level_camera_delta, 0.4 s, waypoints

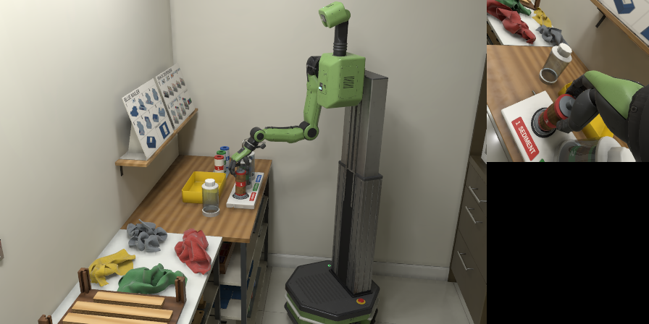R -24 984 2338, 0 100 0, -94 0 -34, 48, tips 15 11 125, 24 75 125, 6 74 125, -10 40 63. Base. Camera 1141, 0 37 93, 100 1 0

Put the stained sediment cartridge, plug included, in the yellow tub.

R432443509500510500485t501522497i499487497m500487496r500501496 B500500500
